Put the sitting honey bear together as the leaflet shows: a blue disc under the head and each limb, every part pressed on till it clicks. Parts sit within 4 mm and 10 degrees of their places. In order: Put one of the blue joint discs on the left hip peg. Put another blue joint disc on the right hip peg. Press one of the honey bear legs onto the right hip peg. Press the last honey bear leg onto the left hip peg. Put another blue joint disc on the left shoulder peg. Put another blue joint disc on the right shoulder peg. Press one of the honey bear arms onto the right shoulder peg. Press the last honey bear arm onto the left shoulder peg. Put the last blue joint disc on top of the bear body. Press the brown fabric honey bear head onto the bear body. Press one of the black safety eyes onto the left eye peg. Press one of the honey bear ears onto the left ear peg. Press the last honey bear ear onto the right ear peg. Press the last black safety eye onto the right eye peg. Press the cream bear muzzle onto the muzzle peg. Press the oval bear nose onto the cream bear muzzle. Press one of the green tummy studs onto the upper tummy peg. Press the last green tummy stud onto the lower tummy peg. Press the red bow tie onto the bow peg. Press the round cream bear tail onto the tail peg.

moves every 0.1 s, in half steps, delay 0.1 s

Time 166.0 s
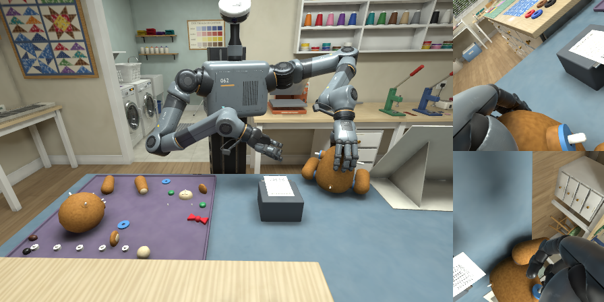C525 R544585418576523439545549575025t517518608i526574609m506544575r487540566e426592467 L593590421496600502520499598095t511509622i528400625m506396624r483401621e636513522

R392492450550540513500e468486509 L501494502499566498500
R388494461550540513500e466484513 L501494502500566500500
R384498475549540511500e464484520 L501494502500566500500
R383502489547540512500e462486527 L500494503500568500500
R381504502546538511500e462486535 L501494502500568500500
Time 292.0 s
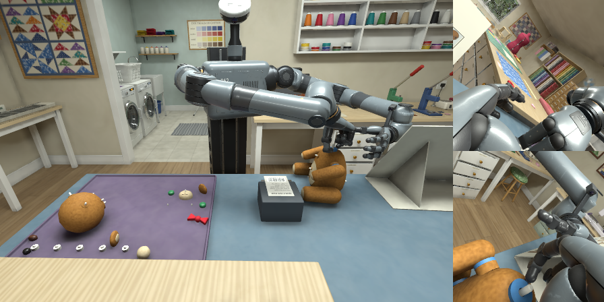C525 R591580419509599495591494542018t516522608i526569609m506545563r486543557e481528422 L605568420401500510510500599096t517531612i531377612m506376614r480376610e635553524

Rm500499508r500498507
Rm500500506r500499505
Rt500501500m500501505r500500504
R500500500
R500488500m500500502
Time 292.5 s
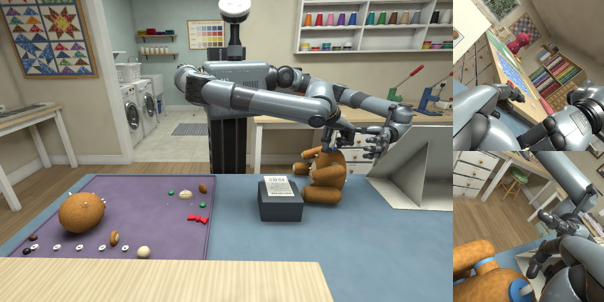C525 R591580419509599495591494542025t517518608i526574609m506544574r487540566e481528422 L605568420401500510510500599096t517531612i531377612m506376614r480376610e635553524

R498466501
R497452503
R496452501
R497466503
R498484501
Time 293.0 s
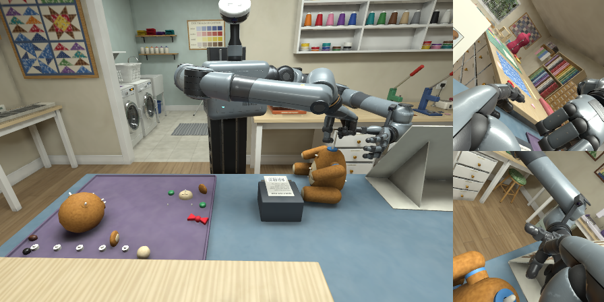C525 R591571419509599495591494542024t517518608i526574609m506544575r487541566e480524422 L605568420401500510510500599096t517531612i531377612m506376614r480376610e635553524

hold
hold
hold
Rt500499501i500503501m500500501
Rt499490509i501515505m500504511r500500506
Rt499474513i503536505m500527534r500509529
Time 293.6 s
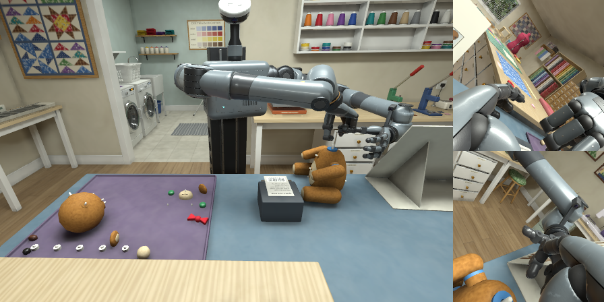C525 R591570419509599495591494542026t517518609i527575610m506544576r487541566e480523422 L605568420401500510510500599096t517531612i531377612m506376614r480376610e635553524

Rt499459506i505547497m500565537r497547547
Rt501456490i504536493m500579520r494575535
Rt501470486i502522491m500557500r493574510
Rm500527493
Rm500511495r498518493
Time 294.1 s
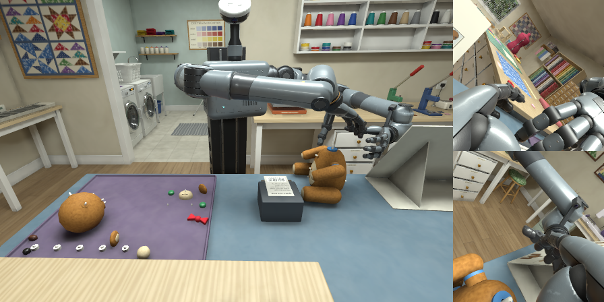C525 R591570419509599495591494542096t517469613i532628607m506623611r481616611e480523422 L605568420401500510510500599096t517531612i531377612m506376614r480376610e635553524

Rt500497496r499510494
Rr499507496
hold
Re499524498
Re504546499
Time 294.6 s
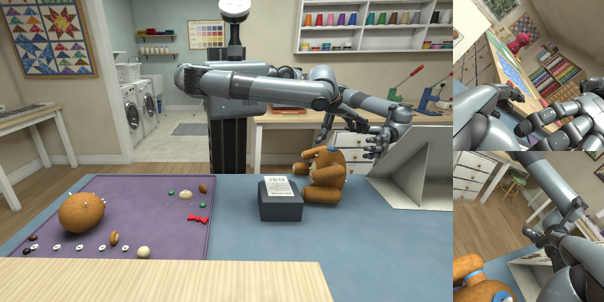C525 R591570419509599495591494542096t517463606i532630606m506631608r480630604e480523422 L605568420401500510510500599096t517531612i531377612m506376614r480376610e635553524

Re507554502
R500500500e505556506
Re511558509
Re510554512
Re514550514
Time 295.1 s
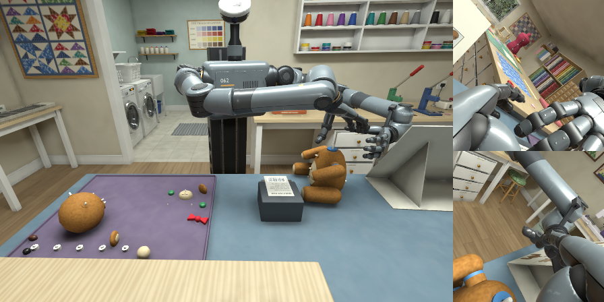C525 R591570419509599496591493542096t517463606i532630606m506631608r480631604e482537423 L605568420401500510510500599096t517531612i531377612m506376614r480376610e635552524

Re517548517
R489492499500506500500t500505503i499495505m500494505r501495504e502540512
R468476493500516500500e472518495
R437468488500528500500t500505503i499495504m500494504r501495504e436506481
R407470480502538499500t500502501i500498501m500499500r500497503
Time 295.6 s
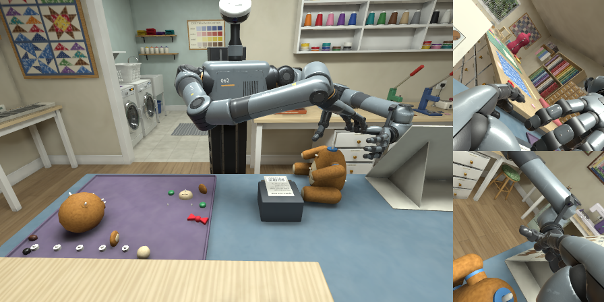C525 R586566418509599495594493534096t517467609i531626610m506626612r480626607e481548426 L605568420401500510510500599096t517531612i531377612m506376614r480376610e635553524

R386476474503544500500t500505504i500496502m500498501
R380484473504542502500t500501501i500499500m500500501
R380490473503540500500t500505503i500497502m500498501
R380496473503540500500t500498500i500500501m500500501
R386498476504536502500t500503501m500499500e418546530
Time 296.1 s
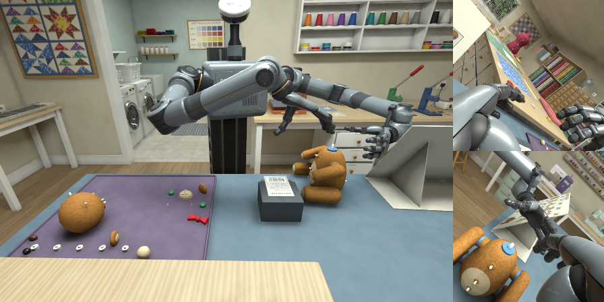C525 R555562411508599493599492494096t517472612i531622612m506624613r480624610e451550423 L605568420401500510510500599096t517531612i531377612m506376614r480376610e635553524

R395498479504532502500t500497499e469598547
R400500475504530502500e491608555
R393502473504534502500m500501500e488590557
R385504472503536503500t500499500e480570557
R379504472503536503500e472552553
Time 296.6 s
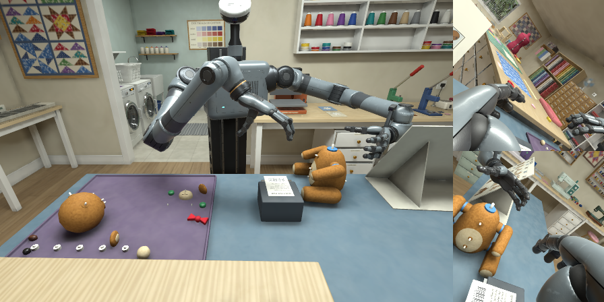C525 R525561404506600494592492462096t517469612i531623613m506624613r480624610e438571436 L605568420400500510510500600096t517531612i531377612m506376614r480376610e635553524

R379506472501534502500e468538548
R380508470501536502500e461530546
R383508471504536502500e458518543
R382508472504534502500e457512542
R379508472504536502500e458508543
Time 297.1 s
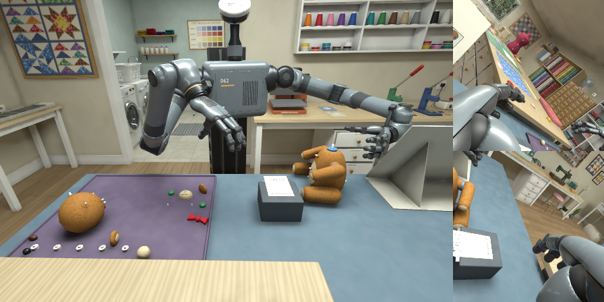C525 R491563397504600494573493432096t517470612i531623613m506625613r480624610e429582450 L605568420401500510510500599096t517531612i531377612m506376614r480376610e635553524

R379510472503536503500e458506543
R380512470501536502500e461502541
R382512469503536500500e464502538
R380514470503536500500e469498534
R380516470503536500500e473498533
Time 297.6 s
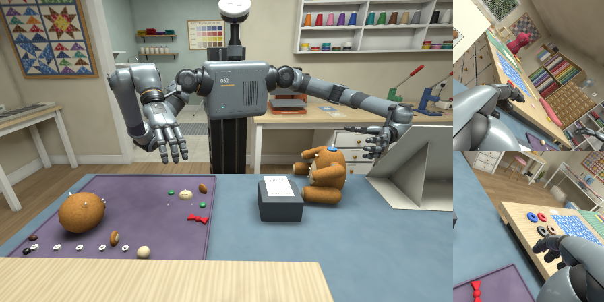C525 R458566389502600496546495411096t517470612i531623613m506625613r480624610e418584462 L605568420401500510510500599096t517531612i531377612m506376614r480376610e635553524

R380516470503536500500e476496528
R383518471501538502500e480496522
R383522471501538502500e487500516
R383524471503540500500e496502508
R383526471503542500500e506504500
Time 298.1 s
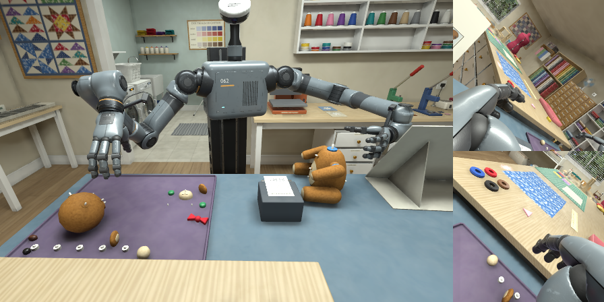C525 R425571382501600498511497401096t517470612i531623613m506625613r480624610e412583469 L605568420401500510510500599096t517531612i531377612m506376614r480376610e635553524

R386534471501542502500e516508494
R396540473501542502500e525514486
R424542478503534500500e530516485
R454540486501524502500e528516490
R481524493501512502500e519510497
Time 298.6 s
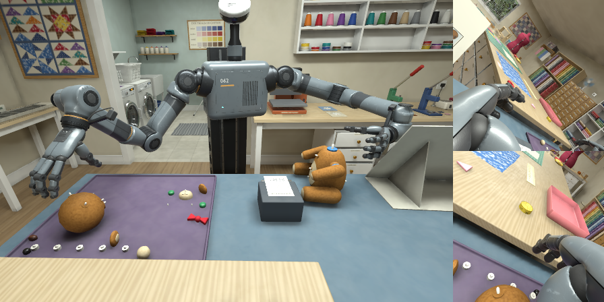C525 R398580376501600500475500403096t517470612i531623613m506625613r480624610e417586467 L604568420401500510510500599096t517531612i531377612m506376614r480376610e635553524

R496510498
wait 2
R502500499
hold
R502498499
R502498499
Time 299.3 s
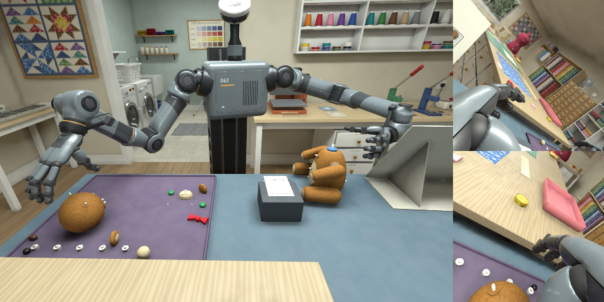C525 R397583376501600500471500404096t517470612i531623613m506625613r480624610e419587467 L604568420401500510510500599096t517531612i531377612m506376614r480376610e635552524

hold
hold
R499522498498502501500
R496544498
R496558498500502500500
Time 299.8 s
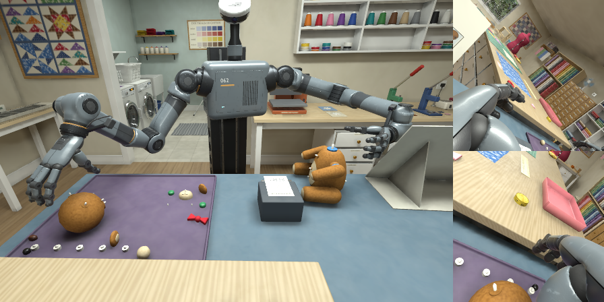C525 R397586375500600499471500404096t517470612i531623613m506625613r480624610e419588468 L605568420401500510510500599096t517531612i531377612m506376614r480376610e635552524

R499562498500502500500
R500560500
R500552500
R500538500
R498524501
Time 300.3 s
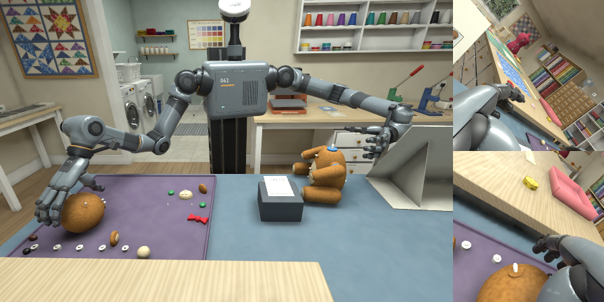C525 R396601375500600500470500405096t517470612i531623613m506625613r480624610e423592473 L605568420401500510510500599096t517531612i531377612m506376614r480376610e635552524

R500510500
hold
R500500500
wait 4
R500500503
hold
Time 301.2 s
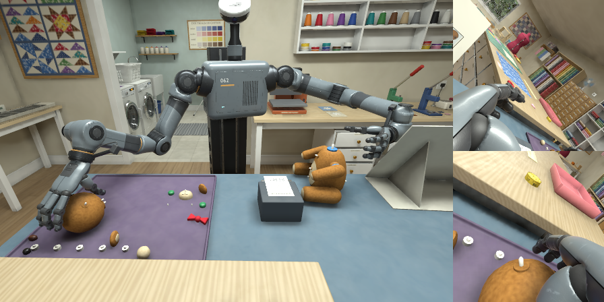C525 R396603375500600499470499405096t517470612i531623613m506625613r480624610e424593474 L604568420401500510510500599096t517531612i531377612m506376614r480376610e635552524

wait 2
Rt500504503i499494504m500494504r501494504
Rt500512506i499488508m500488508r501489508
Rt500512506i499488508m500488508r501488508
Rt500507504i499488507m500488507r501488507
Rt500492495i499488505m500488504r501488504
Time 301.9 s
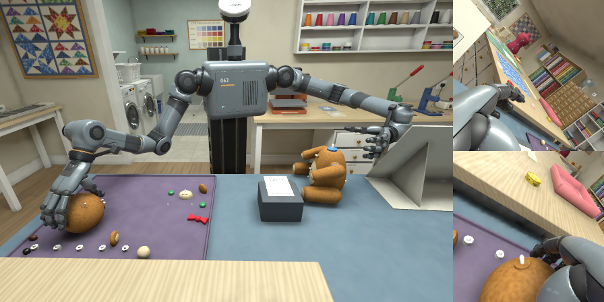C525 R396603375500600499470499405096t517478617i530613619m506615620r481615617e424593475 L605568420401500510510500599096t517531612i531377612m506376614r480376610e635552524

R499500498t500489494i499488503m500488502r501489503
Ri499491502m500502500r501490501
Rt499505503i500502499m500503500r500500501
Rt499528512i500495502m500497501r500503500
Rt499542513i499481503m500486501
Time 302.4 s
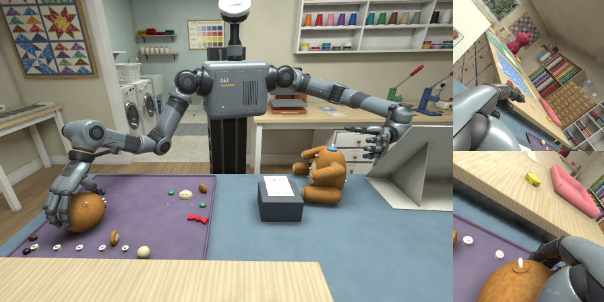C525 R396603375500600499470499405096t517471614i529601624m506608624r483600621e424593475 L605568420401500510510500599096t517531612i531377612m506376614r480376610e635552524

Rt500539509i498476503
Rt502540505i497462500m500474499r500499500
Rt504546501i497462500r501493500
Rt504547501i497462499m500474499r501488500
Ri497463499
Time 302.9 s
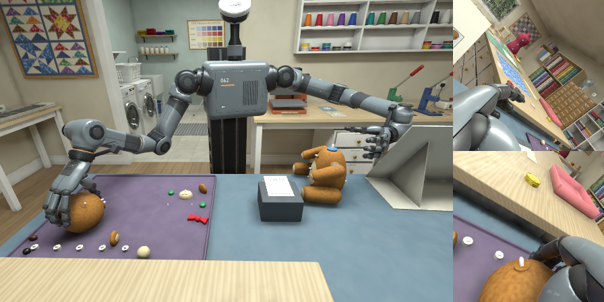C525 R396603375500600499470499405096t515487621i528600625m506603624r483601621e424593475 L605568420401500510510500599096t517531612i531377612m506376614r480376610e635552524

Rt504547501i497462499r500492500
hold
hold
Rt504547501i497462499m500475499r500493501
hold
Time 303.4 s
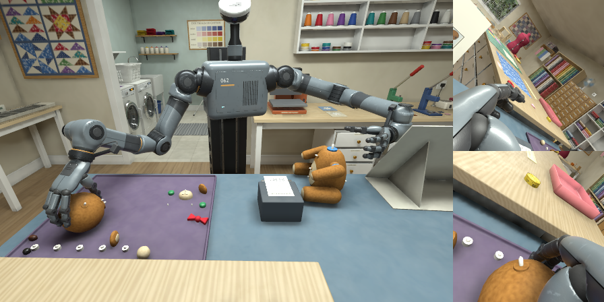C525 R396603375500600499470499405096t516487621i528600624m506603624r483595621e424593475 L605568420401500510510500599096t517531612i531377612m506376614r480376610e635552524

hold
Rt502546501i497461499r500494500
hold
hold
R506478500501498502500t500545501r500493501
R515450503501494502500
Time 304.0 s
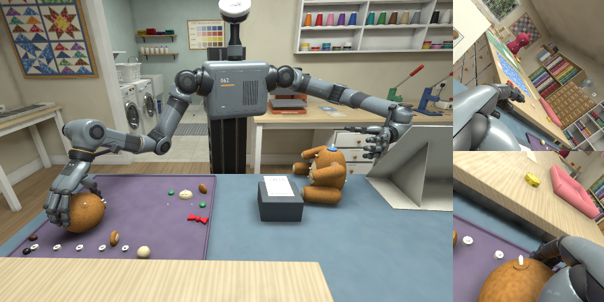C525 R396603375500600499470499405096t518486621i529601624m506603624r483595621e424593475 L605568420401500510510500599096t517531612i531377612m506376614r480376610e635552524

R548434507500480500500
R582432517500466500500
R602440521500462500500t500544502i497460499r500494500
R612448521500462500500
R613456519500464497500
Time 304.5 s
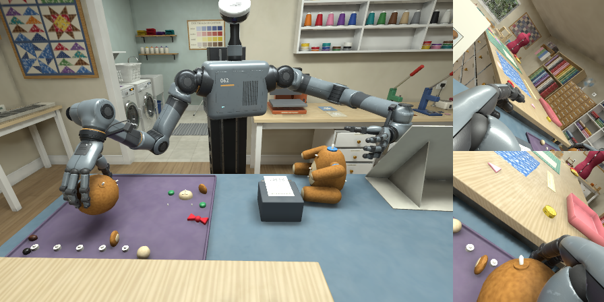C525 R412587378499600499491499400096t518486621i529601624m506604624r483595621e422592472 L604568420401500510510500599096t517531612i531377612m506376614r480376610e635552524

R613460519500466497500t499543502i497460499m500473499r500493501e521502475
R615462521502466499500e524500472
R616462522500466500500e524496469
R616462522500468500500
R616466522502468499500
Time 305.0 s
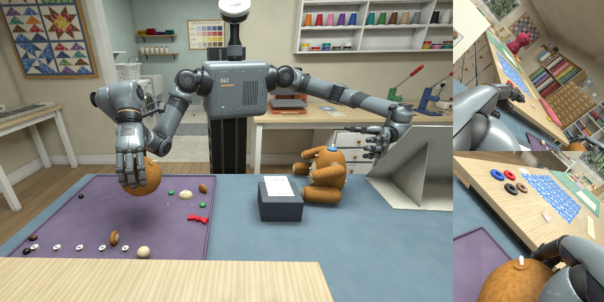C525 R443577383499600499524499403096t517486621i529601624m506604624r483595622e427592466 L605568420401500510510500599096t517531612i531377612m506376614r480376610e635552524

R617466521502468499500
R615468521500468497500
R617468521499468498500
R616470522500468500500
R616470522502468499500
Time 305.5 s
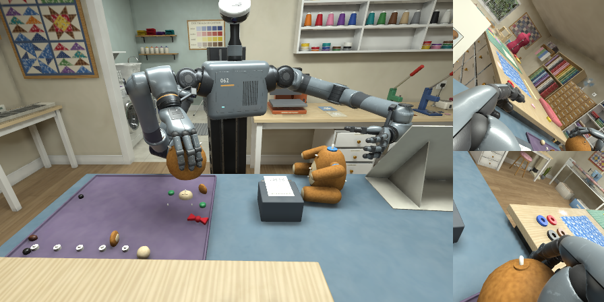C525 R476568389500600499552499415096t517486621i529601624m506604624r483595622e436589455 L604568420401500510510500599096t517531612i531377612m506376614r480376610e635552524

R617472521500470497500e562484458
R617472521499470498500e567482461
R615472521499468498500i497459499r500494501
R616474522500468500500
R616476522500468500500
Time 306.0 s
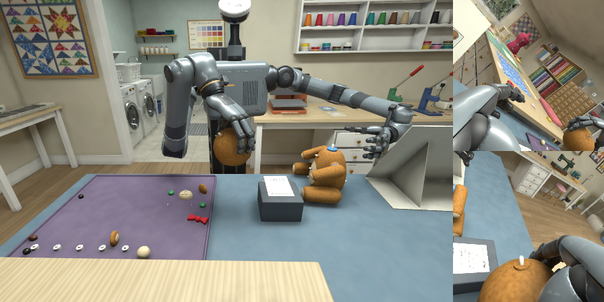C525 R508560394500600499575499434096t517486621i529601624m506604624r483595622e452583443 L605568420401500510510500599096t517531612i531377612m506376614r480376610e635552524

R617476521500468497500e554464468
R617478521500468497500e547456468
R615480521499468498500e541450468
R616480522499468498500e541444468
R619482522500466497500i497459499r500495500e545436470
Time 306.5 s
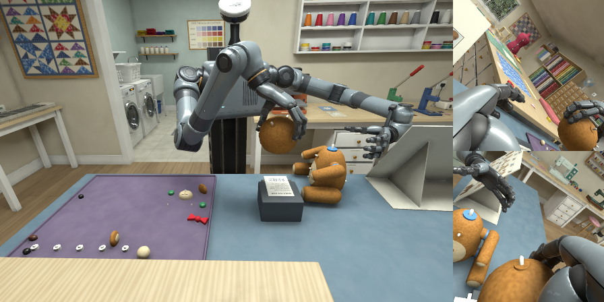C525 R541554400500600499592500460096t516486621i529601624m506604624r483595622e466571433 L605568420401500510510500599096t517531612i531377612m506376614r480376610e635552524

R620484521500466497500e546432474
R619486520500466497500e554428480
R618488518500464497500e570436496
R615494518500462497500
R609504520500462497500
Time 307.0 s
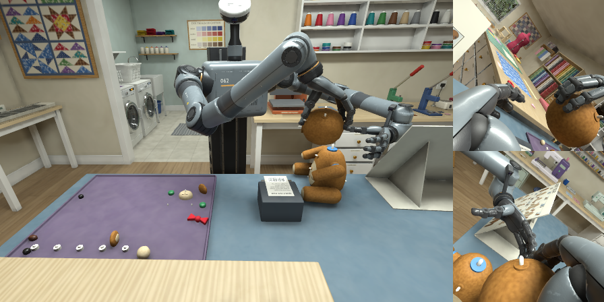C525 R574550405500600500600500493096t516486621i529601624m506604624r483595621e482552427 L604568420401500510510500599096t517531612i531377612m506376614r480376610e635553524

R584516515499468496500
R553522510499476496500
R523514502500488497500
hold
hold
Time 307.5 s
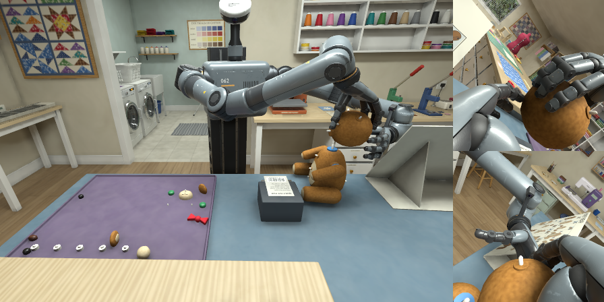C525 R593554409501600500598499518096t516486621i529600624m506604624r483595621e498542432 L605568420400500510510500600096t517531612i531376612m506376614r480376610e635553524

R500500500
R501500502 Li500501501
R498504513 Li500502501
R491506526
R487506532500500500500
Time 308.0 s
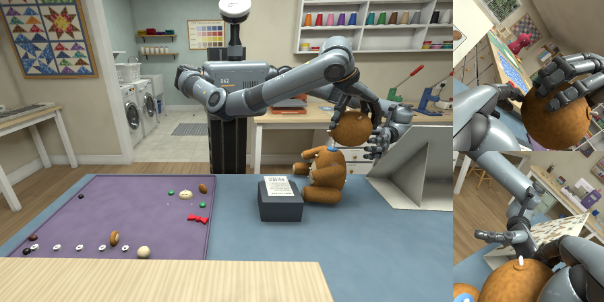C525 R593554410501600500598499518096t516486621i529601624m506604624r483595621e497543432 L605568420400500509509500600096t517531612i531377612m506376614r480376610e635553524

R489506533
R490506535 Li500499500
R490508535
R489512527
R491514521
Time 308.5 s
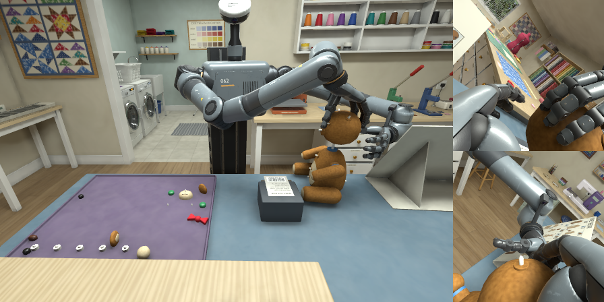C525 R591556419502600500598498518096t516487621i529601624m506604624r483595621e494551432 L605568420401500510510500599096t517531612i531377613m506376614r480376610e635553524

R495510512
hold
hold
hold
Rt501544502i497460499m500473500r499494501
hold
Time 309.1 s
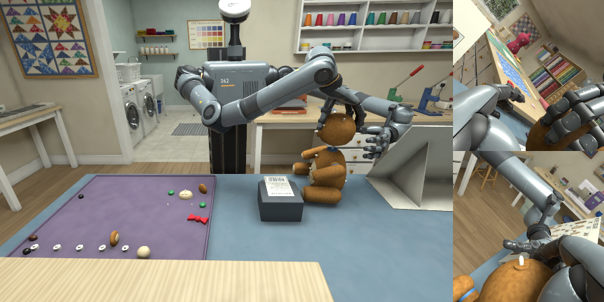C525 R590559422501600500598499518096t516487621i529601624m506604624r483595621e493553432 L605568420401500510510500599096t517531612i531377613m506376614r480376610e635553524

R500500500499500498500
R500502500i497459499m500473499r499495501
R500502500
R502502499
R503504500i497459499r499496500
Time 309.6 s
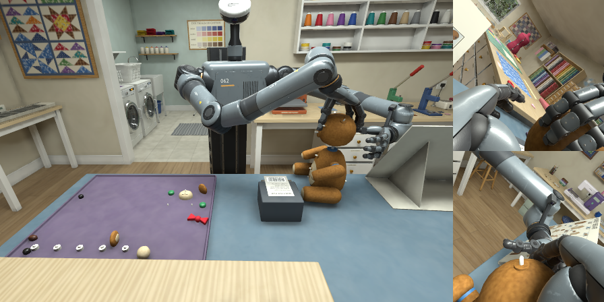C525 R590559422502600499598498518096t516487621i529601624m506604625r483595622e492554432 L605568420401500510510500599096t517531612i531377613m506376614r480376610e635553524

R501504502
R500504500i497459499r499496500
R500508500i497459499r499495501
R500510500
R500500500i497459499r499495501
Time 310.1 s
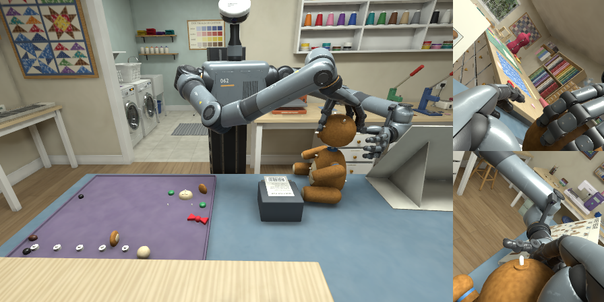C525 R590560422502600499598498519096t516487621i529601624m506604625r483596622e492554433 L604568420401500510510500599096t517531612i531377613m506376614r480376610e635553524

Ri497459499r499496500
Ri497459499r499496500
Ri497459499r499496500
R500498500i497459499r499495501
Ri497459499r499495501
Ri497459499r499495501
Ri497459499r499496500
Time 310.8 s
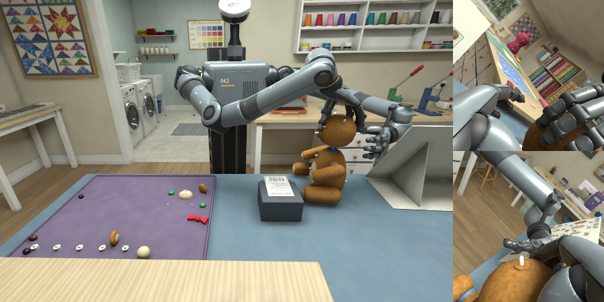C525 R590560422502600500598498518096t516487621i529601624m506604625r483595622e492554433 L605568420401500510510500599096t517531612i531377613m506376614r480376610e635553524

R497498500i497459499r499496500
R497502500i497459499r499496500
R500506500i497459499r499495501
R500508500i497459499r499495501
R499512498i497459499r499495501
R500514497i497459499r499496500
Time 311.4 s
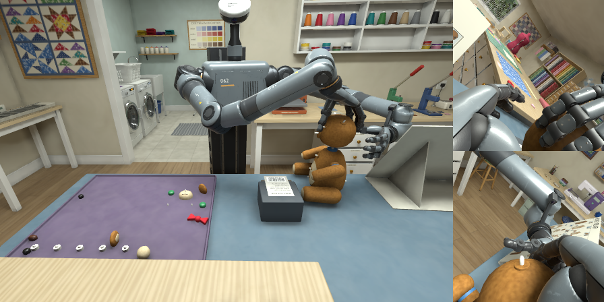C525 R590560422502600499598498519096t516487621i529601624m506604625r483595622e492554433 L604568420401500510510500599096t517531612i531377613m506376614r480376610e635553524

R502494499i497459499r499497500
Ri497459499r499496500
Ri497459499r499496501
Ri497459499r499495501
Ri497459499r499496500
Ri497459499r499497500
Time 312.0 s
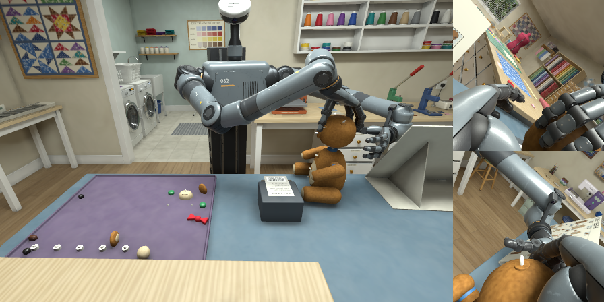C525 R590560422502600500598498518096t516487621i529601624m506604625r483595622e492554432 L605568420401500510510500599096t517531612i531377613m506376614r480376610e635553524

R500502500i497459499r499497500
R499510498i497459499r499496501
R499518498i497459499r499495501
R500522497i497459499r499496500
R500524497i497459499r499497500
R500520497i497459499r499496500
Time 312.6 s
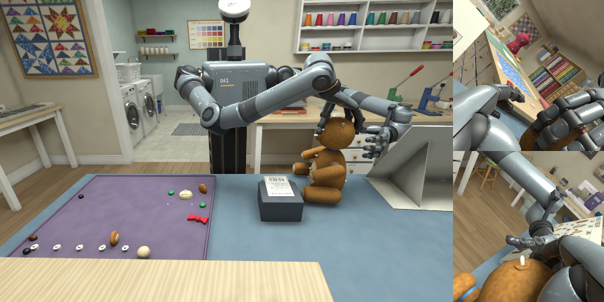C525 R590562422503600500598498519096t516486621i529601624m506604625r483595622e492556433 L604567420401500510510500599096t517531612i531377613m506376614r480376610e635553524

R502520496501502502500i497459499r499495501
R502520496i497459499r499495501
Ri497459499r499495501
Ri497459499r499496500
Ri497459499r499496500
R502522496i497459499r499496500
R502526496i497459499r499495501
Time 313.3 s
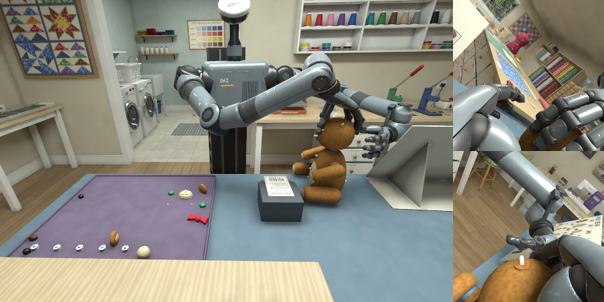C525 R590563422503600500598497518096t516486621i529601624m506604625r483596622e491556433 L604567420401500510510500599096t517531612i531377613m506376614r480376610e635553524

R502530496t502552500i497466501m500477499r500494500
R502526496
R502530496
hold
R500530494r500493500
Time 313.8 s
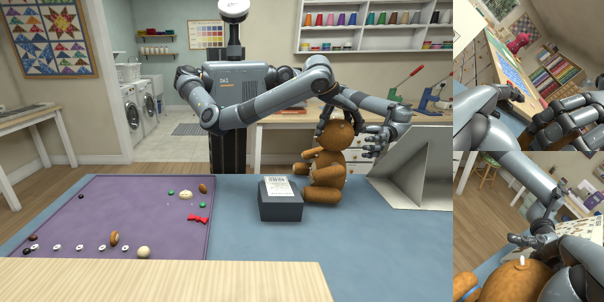C525 R590564422503600500598497518096t516486621i529601624m506604624r483595621e491557433 L604567420401500510510500599096t517531612i531377613m506376614r480376610e635553524

R500530494
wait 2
R503506495
R503510495
R502506496
R499498498
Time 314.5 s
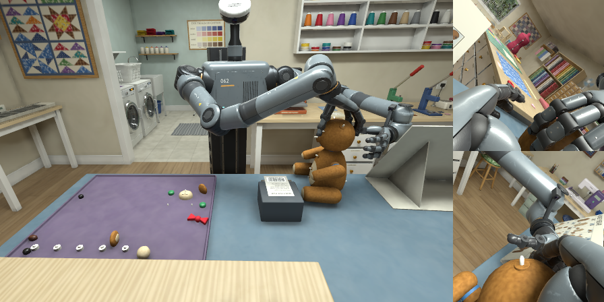C525 R590564422502600500598498518096t516487621i529601624m506604624r483595621e491556433 L605568420401500510510500599096t517531612i531377613m506376614r480376610e635553524

R500498497
R500498497
hold
R500498500
Rt501539503i498474502m500482500r500494501
Rt500513503i499491502m500494501r500498500
Rt500499500i500501500m500501500r500501500
Rt500499500i500501500m500501500r500502500
Rt500499500i500501500m500502500r500502500
